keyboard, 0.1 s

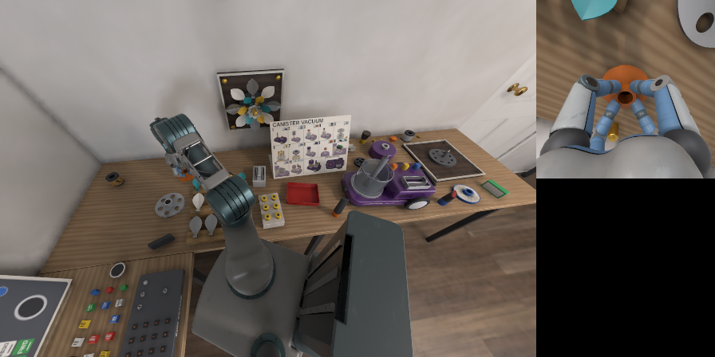R -455 748 635, 0 100 0, -98 0 19, 29, tips 0 -23 157, 22 0 158, 0 25 157, -25 0 157. Base. Head -69 52. Camera 781, 0 79 62, 100 0 0

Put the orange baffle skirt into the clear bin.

> d3 r10 s2 x15
